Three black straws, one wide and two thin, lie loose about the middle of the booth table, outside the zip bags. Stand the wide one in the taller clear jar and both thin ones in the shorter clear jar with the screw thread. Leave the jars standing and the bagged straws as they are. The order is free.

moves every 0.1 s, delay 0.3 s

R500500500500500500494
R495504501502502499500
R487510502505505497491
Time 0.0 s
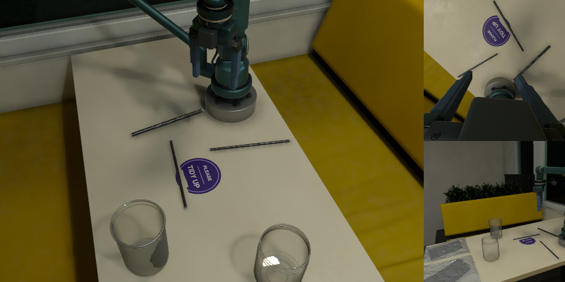C547 R503637421500600500412500547080

R473519503509509495500
R460528505512513492494
R450536508515517490500
R445542511515519489495
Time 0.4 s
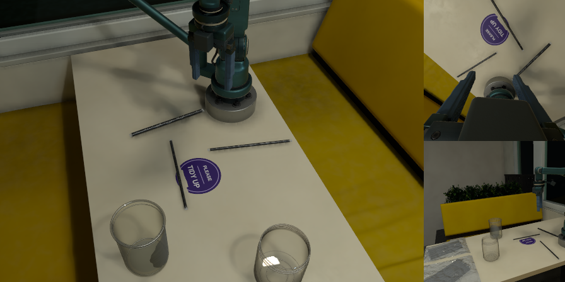C547 R501639421502600503413500550069

R444545514514519488500
R444547516513518488494
R445548518511517489500
R446550521510517490494
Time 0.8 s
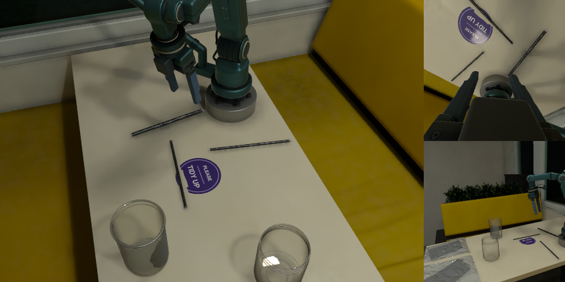C547 R484651424516597518424501565058

R450550522508517492500
R454550524506516493494
R461545522504514495500
R469537519503511497500
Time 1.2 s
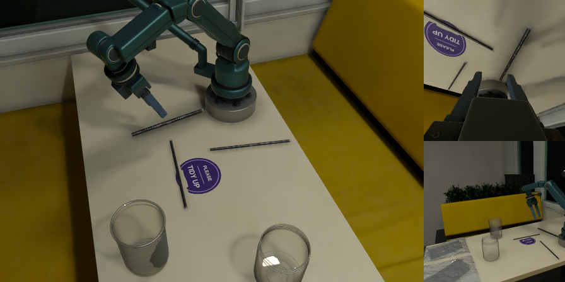C547 R466667430535591525440501580046

R480525513502507499500
hold
hold
R498501500
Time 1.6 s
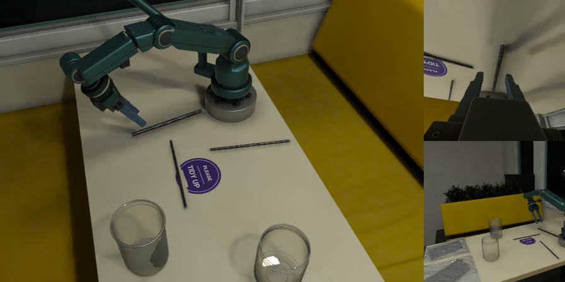C547 R454682437545587523453501588040

hold
hold
hold
R502509502
R504518505500501500495
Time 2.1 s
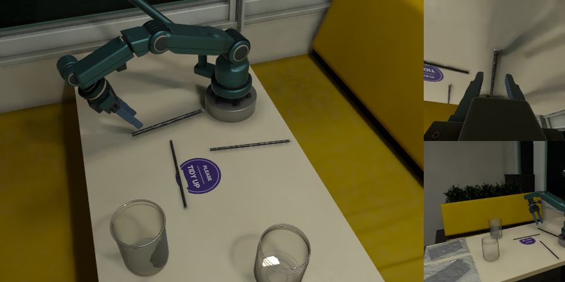C547 R452684438545587522455500589040

R506527507
R506529506500501500491
R505525504
R504518503
hold
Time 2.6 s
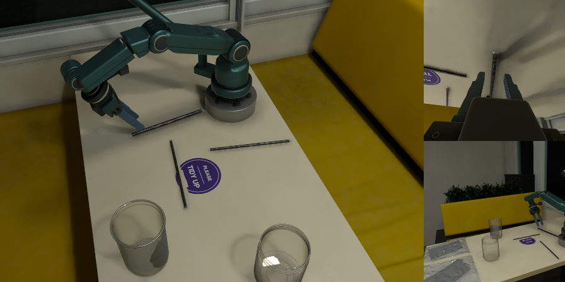C547 R453689439545587522455500589035

hold
R500501500
R500500500500500500482
hold
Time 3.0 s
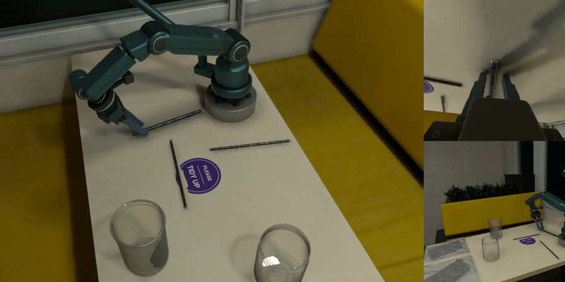C547 R454696441545586522456500590028

hold
R500500500500500500497
hold
hold
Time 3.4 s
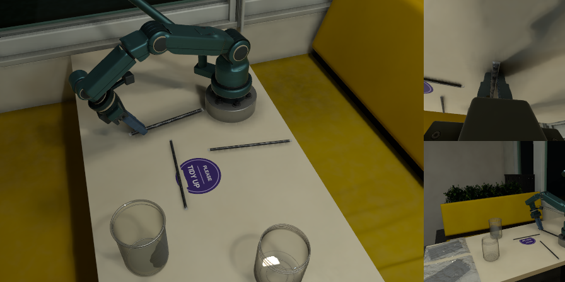C547 R454696441545587522456500590011

R500500500500500500495
hold
hold
hold
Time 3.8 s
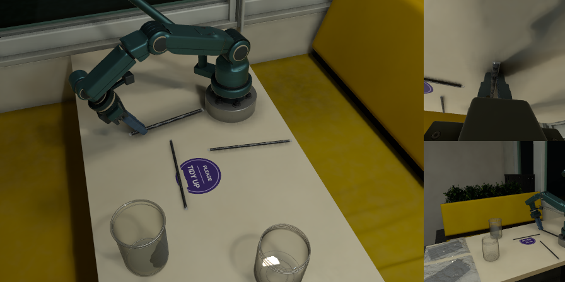C547 R454696441545586522456500590010

hold
hold
hold
hold
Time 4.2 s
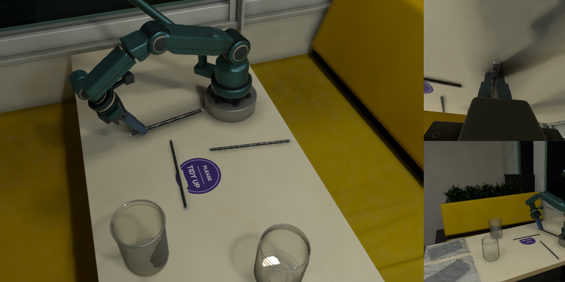C547 R454696441545587522456500590010

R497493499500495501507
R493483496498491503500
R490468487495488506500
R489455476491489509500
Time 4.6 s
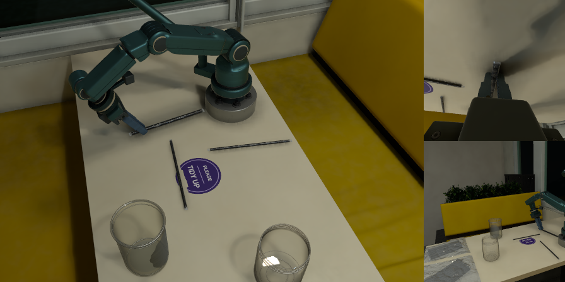C547 R454696441545586522456500590010

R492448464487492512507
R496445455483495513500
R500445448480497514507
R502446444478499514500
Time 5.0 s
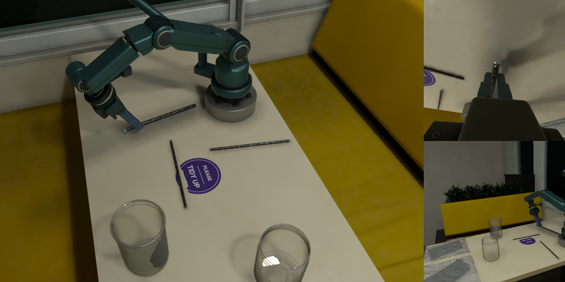C547 R452687437537590523446501584011

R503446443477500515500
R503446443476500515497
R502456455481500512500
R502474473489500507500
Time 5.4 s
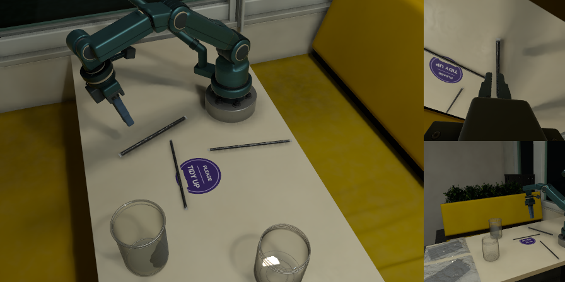C547 R451668421521598504441509580008

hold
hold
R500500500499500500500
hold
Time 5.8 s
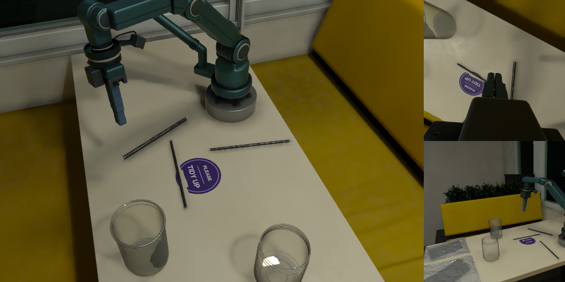C547 R451653405506598483439517577001

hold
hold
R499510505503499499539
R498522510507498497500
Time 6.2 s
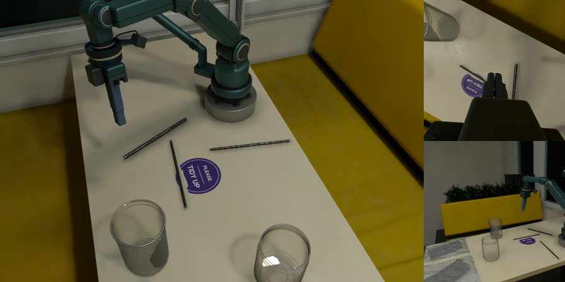C547 R451653404505598481439518577001

R497539519513497495500
R496551525517496493500
R496559530520495492500
R497559531520494492500
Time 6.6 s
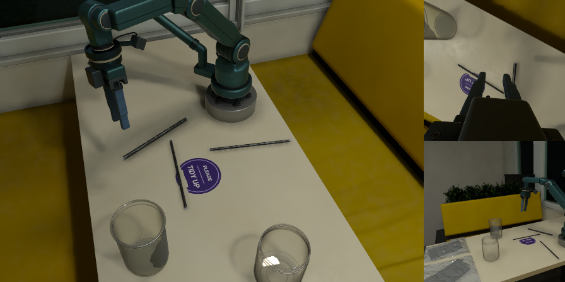C547 R451656406506599484438516577040

R498551527517495494500
R498539521513496496500
R499523513
hold
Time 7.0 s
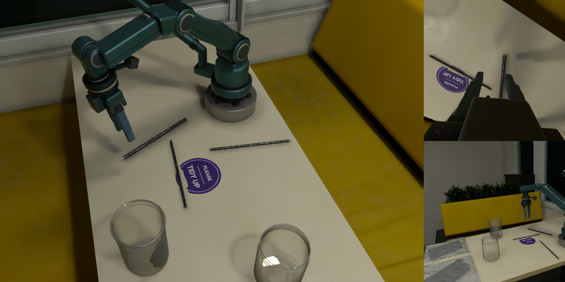C547 R450674415516599505435506576040

R500503502501499500500
hold
hold
hold
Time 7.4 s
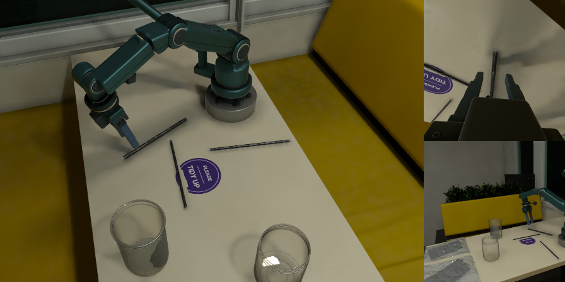C547 R450684420519597517433500574040

R501509501
R501519502500500500495
R502528504
R503530504500499500493
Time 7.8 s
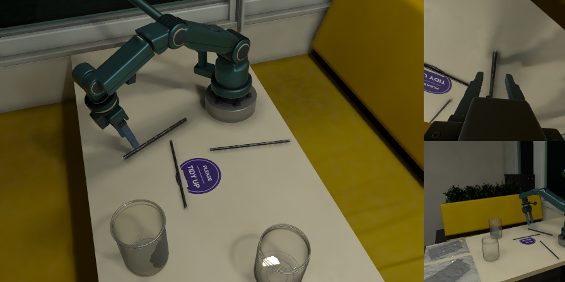C547 R450684420519597517432500573040

R503525503
R502518501
R501509500500500500500
R500504500
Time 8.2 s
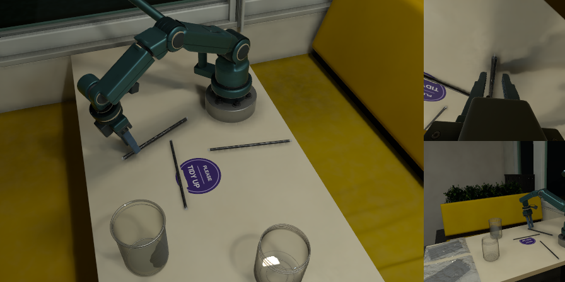C547 R450693421519597518432500573028

hold
R500500500500500500482
hold
hold
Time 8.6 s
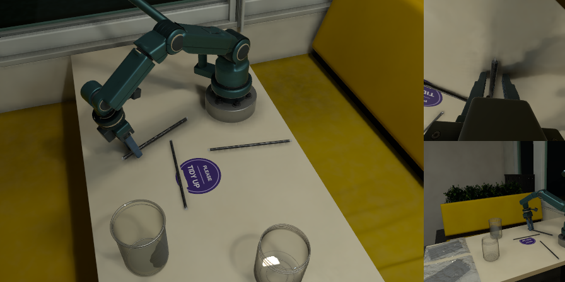C547 R451696422519597518432500573028

hold
hold
hold
R500491498498498500497
R501480495495494500500
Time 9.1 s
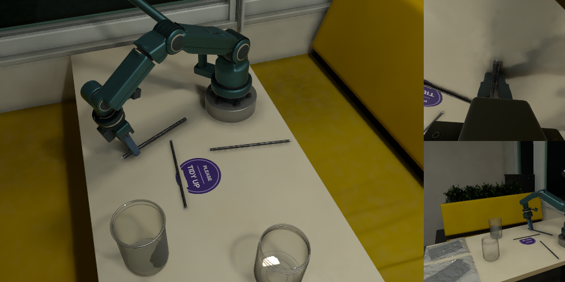C547 R451696422519597518432500573011

R502465486491490501500
R503455476487488503500
R505448464483486506500
R507445457480485508500
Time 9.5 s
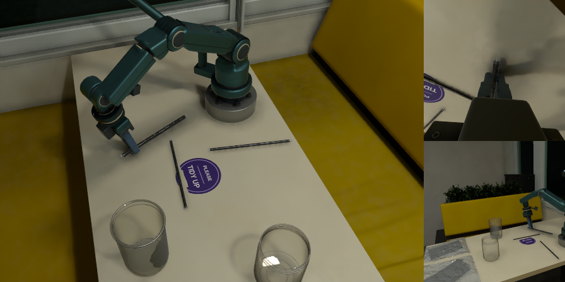C547 R451693421518597515429502570010

R509444452478484509500
R510444450477484509500
R511443449476485510500
R512443449476485511500
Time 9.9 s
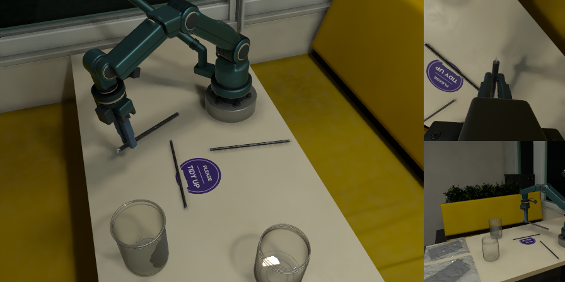C547 R452675409510600498418509557010

R513442449475485511500
R514442449474485512500
R515441450474485512500
R516440451473485512500
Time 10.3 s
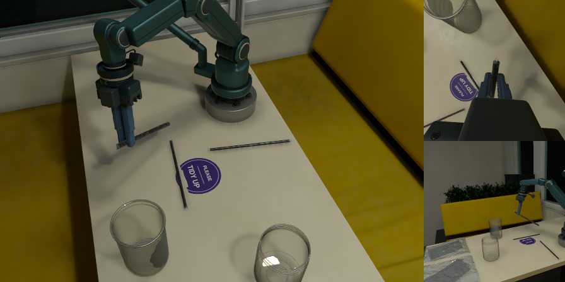C547 R456656392500596472408511538010

R517440451473485512500
R518440452473485513500
R520441451473485513500
R521445450473485513500
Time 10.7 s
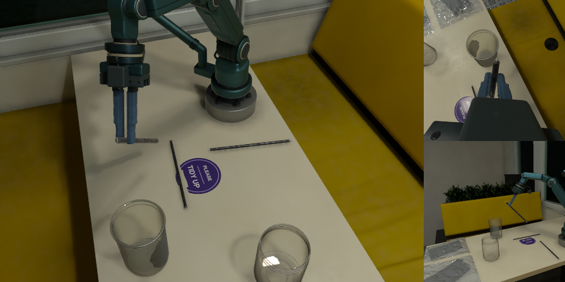C547 R461636375494583444402505518010

R522458448474485511500
R521472447476486509500
R517490455481488506500
R513503465487491504500
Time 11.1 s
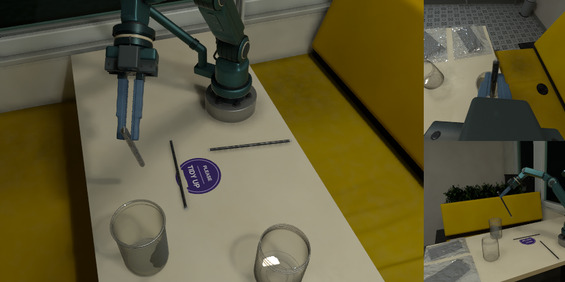C547 R468617358495561421400493501010

R507507479
hold
hold
hold
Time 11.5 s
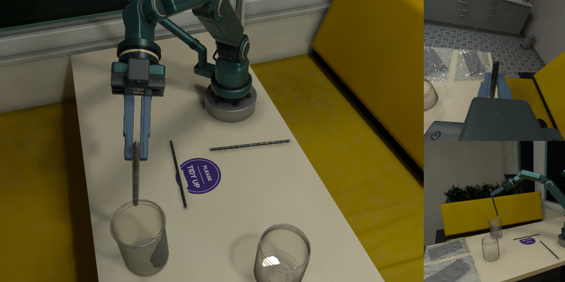C547 R473613343502543410402484490010

hold
R499509499501500499500
R498519497503500498500
R495535494506500497500
R494546492508500497500
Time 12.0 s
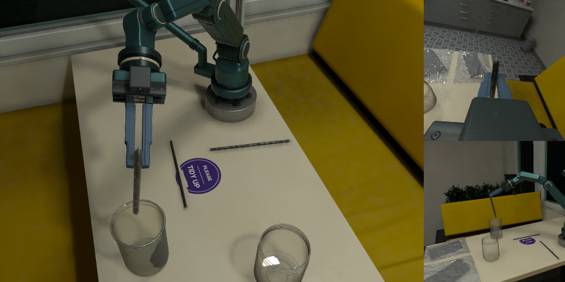C547 R474614342503542409402484489010

R493557491510500496500
R493562491511500496500
R492563491511500496500
R493559492510500496500
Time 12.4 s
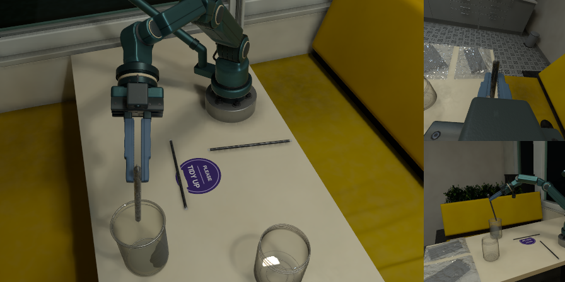C547 R472623340504547412402487488010

R494549493508500497500
R496537495506500498500
R497524497504500499500
R498515498503500499530
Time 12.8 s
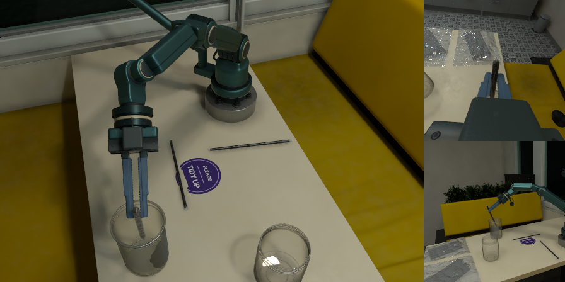C547 R470644337507557418401493487010

hold
hold
hold
hold
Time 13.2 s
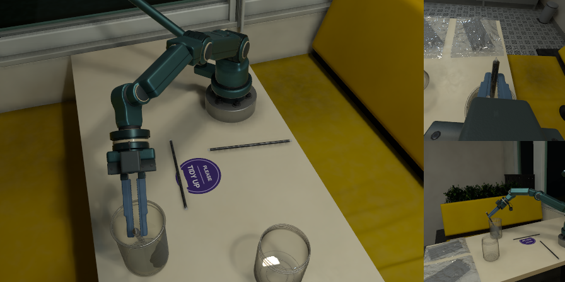C547 R469654336509562422401496486013

hold
R499493506502501501500
R499486514504501502500
R502483530511501503500
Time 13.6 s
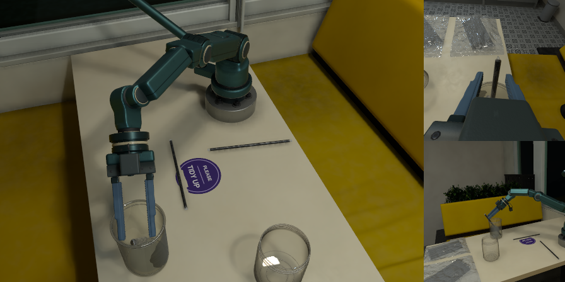C547 R468655335509562422401497486040

R506487544518501504500
R513498558525500505500
R518510566529499505500
R521525567531498504500
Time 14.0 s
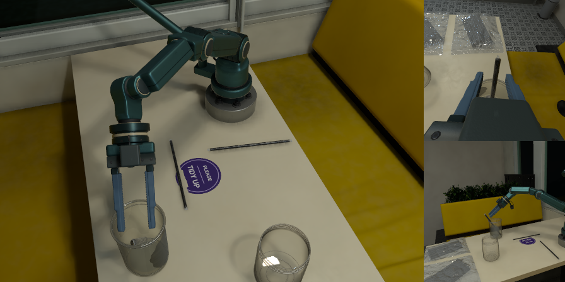C547 R468651339507566425401496487040

R522537564532498503500
R521549555532497503500
R519556546530497503500
R517559538527496502500
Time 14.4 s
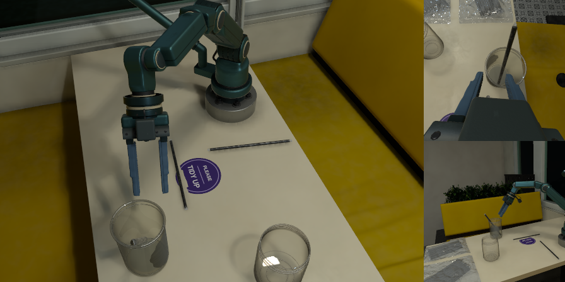C547 R474653360503585448401495485040

R515556533524497502500
R512546527519497502500
R509534521514498502500
R506520512508499501500
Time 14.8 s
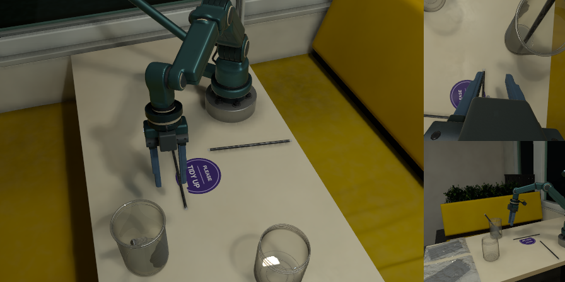C547 R480671376502598480402498481040

hold
R501503502
hold
hold
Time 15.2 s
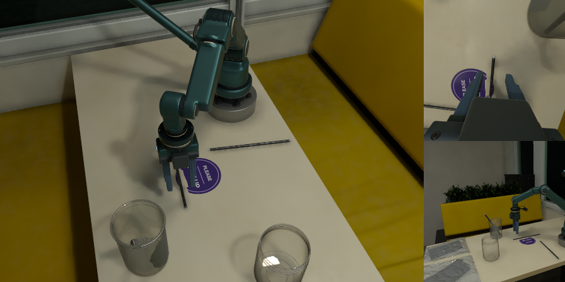C547 R484684384500600499402500478040

hold
R500510501500499500500
R500519501500499500495
R500529502
R500530501500499500492
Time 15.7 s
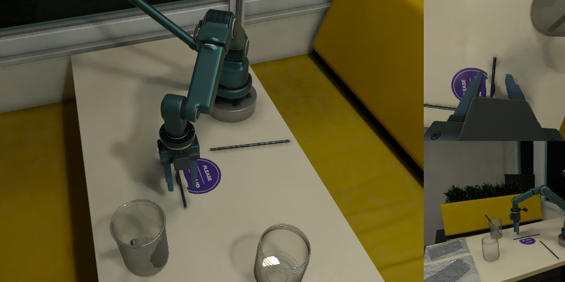C547 R484684384500600500402500478040

R500526501
R500518500
R500509500500500500500
hold
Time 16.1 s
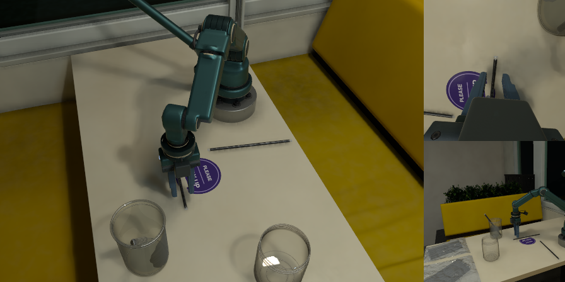C547 R484692385500600500403500477028

hold
R500500500500500500480
hold
hold
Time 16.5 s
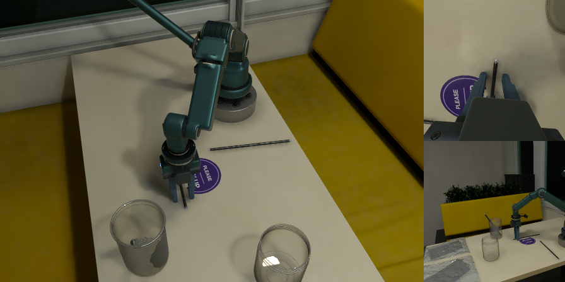C547 R484697385500600500403500477028

hold
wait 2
R500500500500500500497
hold
hold
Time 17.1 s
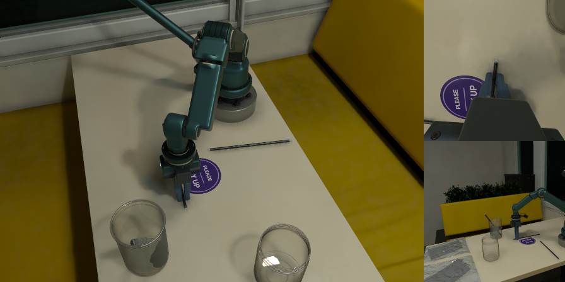C547 R484697385500600500403500476007

hold
R502490499499496499500
R506478496498491498500
R515463489494485496500
R526453481491481494500
R537448475486478493500
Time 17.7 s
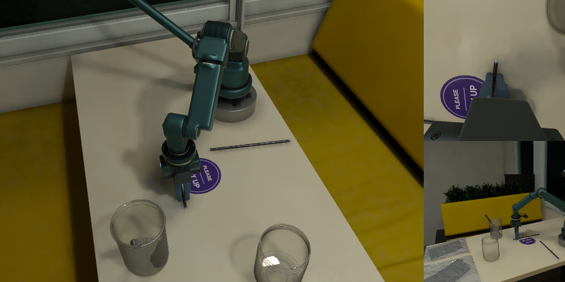C547 R484696385500600500403500476006

R545446470484477492500
R550446469481476491500
R552446468480476491500
R553446469479476491500
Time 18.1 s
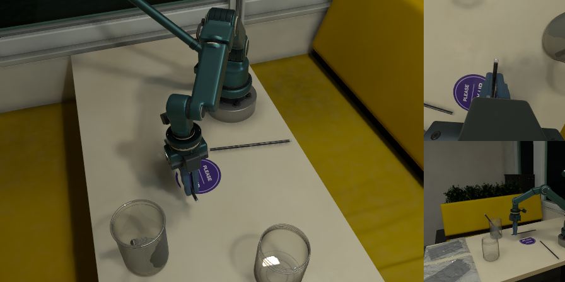C547 R491682379506599491410502457006

R554445470478476491500
R555445472477477490500
R556445474477477490500
R557444475476477491500
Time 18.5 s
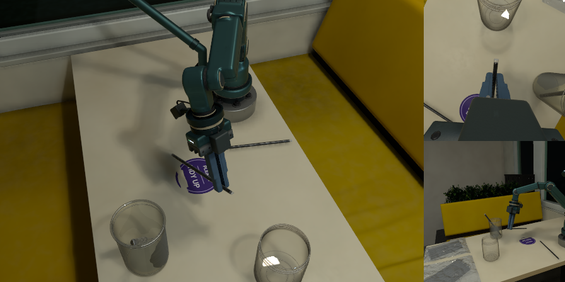C547 R508664369521594473425497434006

R557444477475477491500
R557446479474477490500
R558449480474477489500
R557457481475478488500
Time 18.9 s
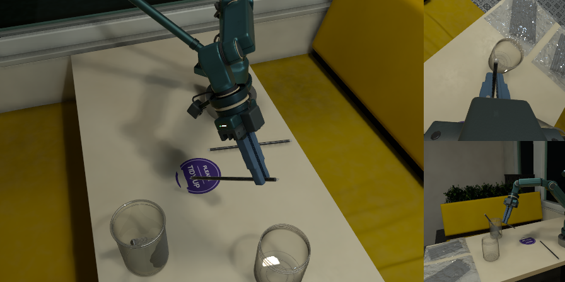C547 R527645359539581457445484418006

R556467483478480487500
R547482486484484487500
R536495489489488488500
R521501492494492491500
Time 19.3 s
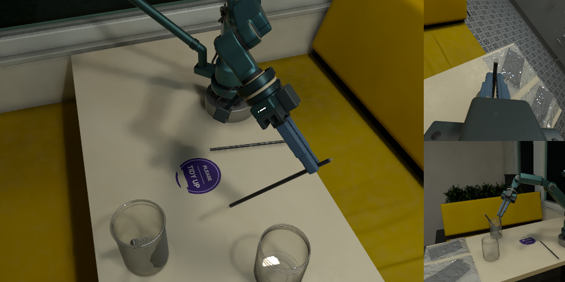C547 R547628352560562449465463414006

hold
R502501498
hold
hold
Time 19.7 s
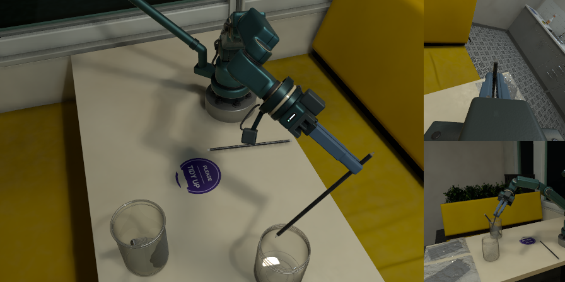C547 R560624348576545452474454415006

hold
R496508498501501498500
R492518497502500496500
R486533494504500493500
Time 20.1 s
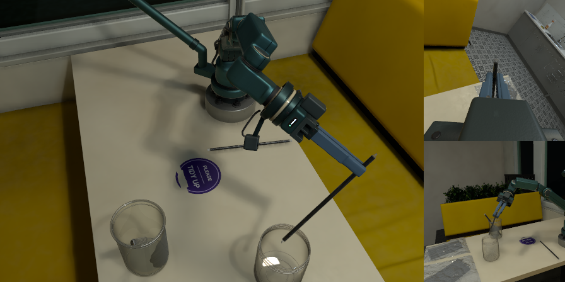C547 R561624348577543453474454415006

R481544492505500490500
R477551491505500489500
R476552491505500488500
R480545492504500490500
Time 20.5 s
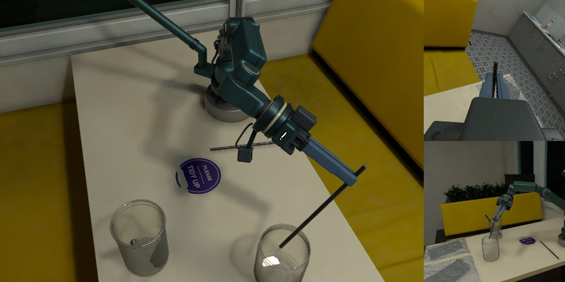C547 R558631346579540454472457414006

R484536493503500492500
R490524496502500495500
R493515497502500497534
hold
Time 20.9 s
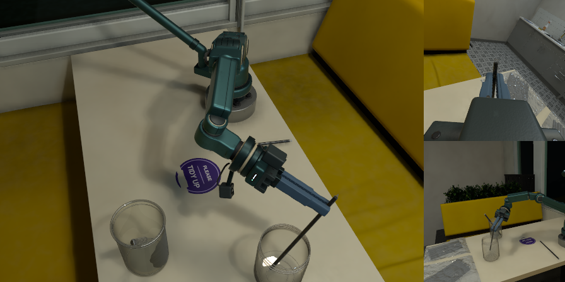C547 R550647343584532456467466412006

hold
hold
hold
hold
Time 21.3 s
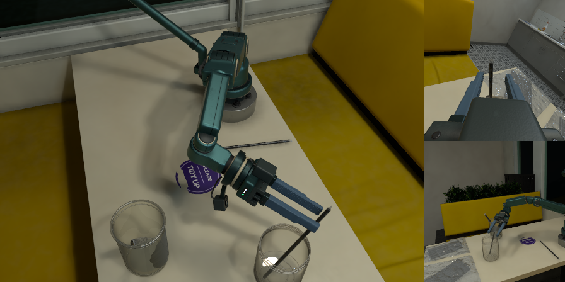C547 R548652342585529457465469411040

R492495504500501501500
R484491510500501503500
R473492523502500508500
R467499536504497512500
R465511550507494515500
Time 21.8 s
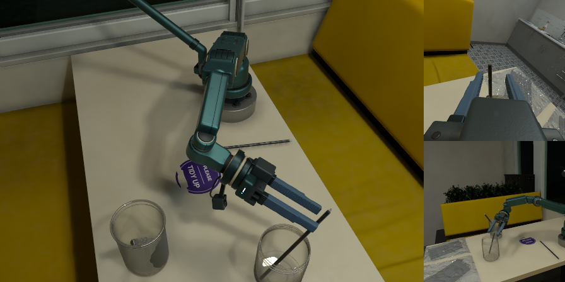C547 R547652343585530456465469412040

R466522558509492517500
R469530564510491517500
R470533566511490517500
R470534567511490517500
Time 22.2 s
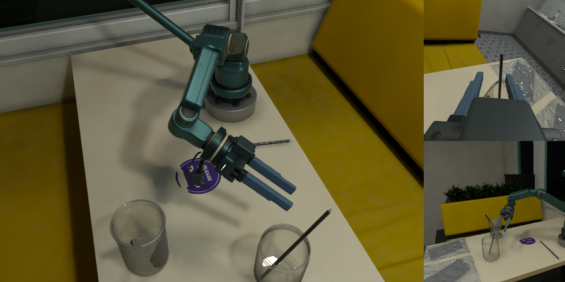C547 R536652355581543460472469409040

R470533567511490516500
R470533567510490516500
R470532567510490516500
R470532567510489516500
